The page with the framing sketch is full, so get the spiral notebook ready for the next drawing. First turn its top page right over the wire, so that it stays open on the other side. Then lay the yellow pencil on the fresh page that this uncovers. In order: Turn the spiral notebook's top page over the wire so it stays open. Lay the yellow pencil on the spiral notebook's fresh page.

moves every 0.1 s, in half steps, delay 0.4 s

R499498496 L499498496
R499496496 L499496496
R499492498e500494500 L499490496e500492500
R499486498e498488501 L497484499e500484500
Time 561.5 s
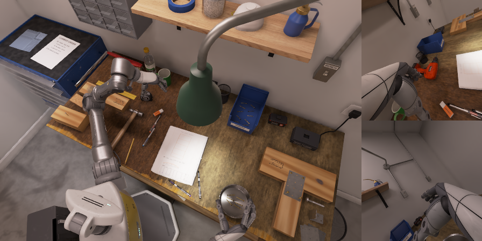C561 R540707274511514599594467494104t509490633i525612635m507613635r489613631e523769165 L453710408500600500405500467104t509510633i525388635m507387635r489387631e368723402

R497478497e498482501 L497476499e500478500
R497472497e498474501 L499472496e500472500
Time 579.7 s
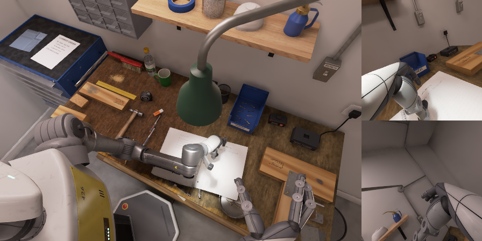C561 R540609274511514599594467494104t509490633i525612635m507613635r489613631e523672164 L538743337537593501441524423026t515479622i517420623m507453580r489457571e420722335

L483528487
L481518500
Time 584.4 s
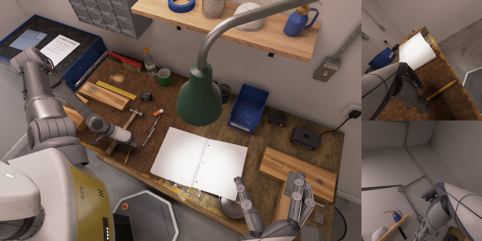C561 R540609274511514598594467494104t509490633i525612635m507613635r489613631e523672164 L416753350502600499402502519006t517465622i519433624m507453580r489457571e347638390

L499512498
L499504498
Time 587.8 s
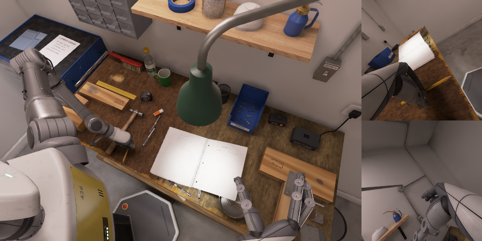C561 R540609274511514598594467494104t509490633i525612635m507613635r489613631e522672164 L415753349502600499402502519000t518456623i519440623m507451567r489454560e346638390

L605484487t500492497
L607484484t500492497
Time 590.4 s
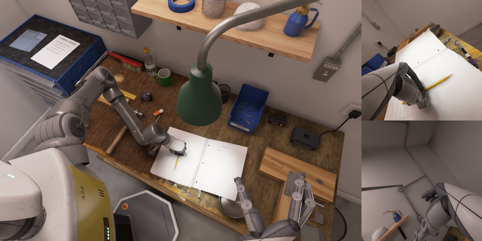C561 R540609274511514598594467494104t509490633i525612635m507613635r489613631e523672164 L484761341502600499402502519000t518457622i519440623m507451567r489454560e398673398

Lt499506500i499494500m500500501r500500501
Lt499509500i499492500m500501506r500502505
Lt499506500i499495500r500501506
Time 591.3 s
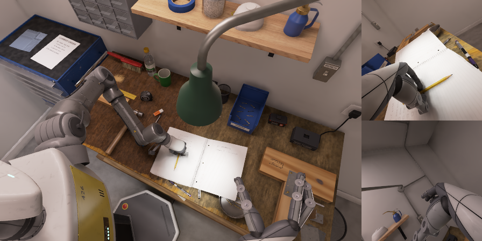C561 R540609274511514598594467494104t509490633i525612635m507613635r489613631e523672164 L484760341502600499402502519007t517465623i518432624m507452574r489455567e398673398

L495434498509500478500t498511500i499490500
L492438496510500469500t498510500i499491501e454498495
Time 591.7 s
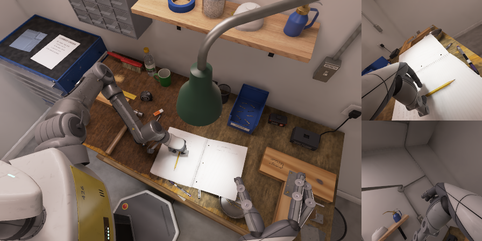C561 R540609274511514598594467494104t509490633i525612635m507613635r489613631e523672164 L484752341504600500402504519014t516470623i517427624m507452579r489457571e397669400

L494452496513500466500
L494452496513500464500
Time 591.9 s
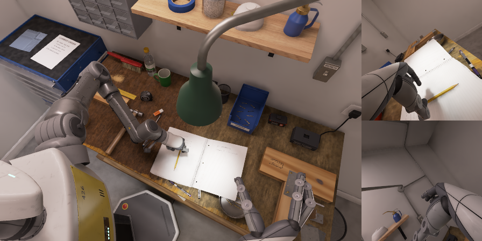C561 R540609274511514599594467494104t509490633i525612635m507613635r489613631e523672164 L484745341513599503403512519025t515477623i517420624m507453580r489457571e393668400

L494452496513500464500
L494460496510500469500
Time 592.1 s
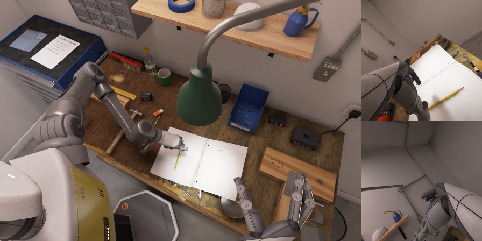C561 R540609274511514599594467494104t509490633i525612635m507613635r489613631e523672164 L484740341525597507405523520031t514481623i516417625m507453580r489457571e388668399

L495468498508500474500
L497478499505500483500
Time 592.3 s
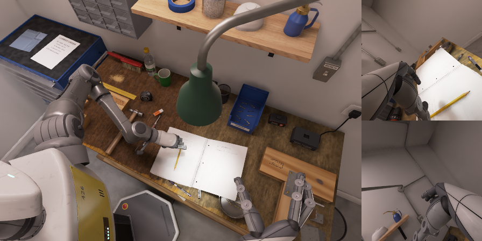C561 R540609274511514598594467494104t509490633i525612635m507613635r489613631e523672164 L484734341536592512408533521031t514482623i516416625m507453580r489457571e382669398

L497490499504500492500
hold
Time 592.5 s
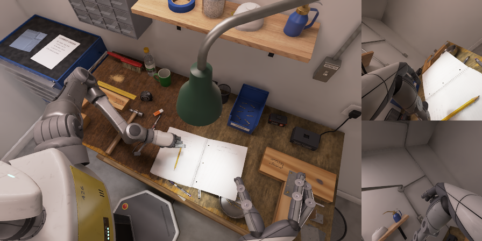C561 R540609274511514599594467494104t509490633i525612635m507613635r489613631e523672164 L484729341547587516413543523031t514482623i516416625m507453580r489457571e377671395

hold
hold
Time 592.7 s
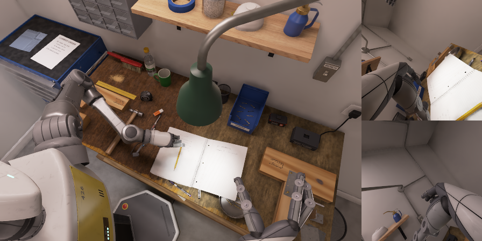C561 R540609274511514599594467494104t509490633i525612635m507613635r489613631e523672164 L484726341554582518417550524031t514482623i516416625m507453580r489457571e373672393

hold
hold
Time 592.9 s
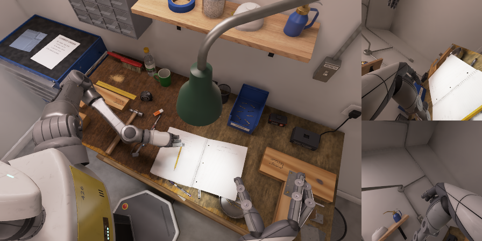C561 R540609274511514598594467494104t509490633i525612635m507613635r489613631e523672164 L484725341556581519418551525031t514482623i516416625m507453580r489457571e372673393

hold
hold
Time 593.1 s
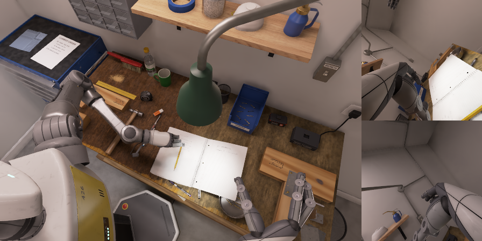C561 R540609274511514598594467494104t509490633i525612635m507613635r489613631e523672164 L484726341556581519418551525031t514482623i516416625m507453580r489457571e371673393

hold
hold
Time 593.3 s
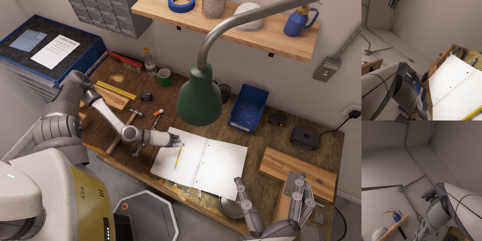C561 R540609274511514598594467494104t509490633i525612635m507613635r489613631e523672164 L484726341556581519418551525031t514482623i516416625m507453580r489457571e371673393

hold
hold
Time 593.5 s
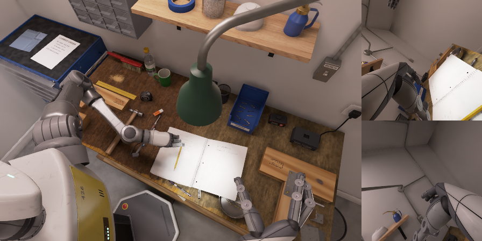C561 R540609274511514598594467494104t509490633i525612635m507613635r489613631e523672164 L484726341556581519418551525031t514482623i516416625m507453580r489457571e371673393

hold
hold
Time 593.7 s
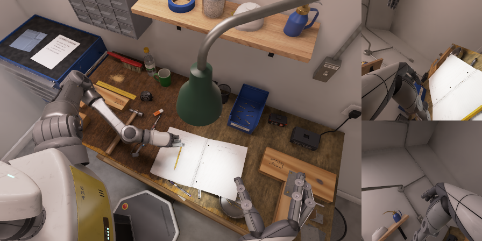C561 R540609274511514598594467494104t509490633i525612635m507613635r489613631e523672164 L484726341556581519418551525031t514482623i516416625m507453580r489457571e371673393

done
